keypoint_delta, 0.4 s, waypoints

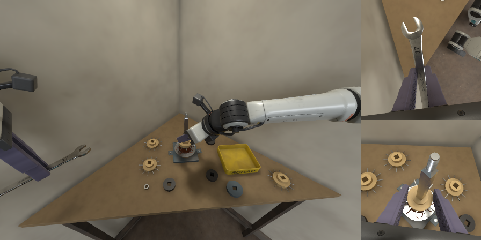R 22 393 373, -41 78 47, 76 0 65, 50. L -326 285 161, 0 100 0, 71 0 -71, 17. Base. Camera 506, 0 64 77, 100 0 0

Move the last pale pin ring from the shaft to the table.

R498516505529499526468500474 L500499499490500513514501489 B500500500
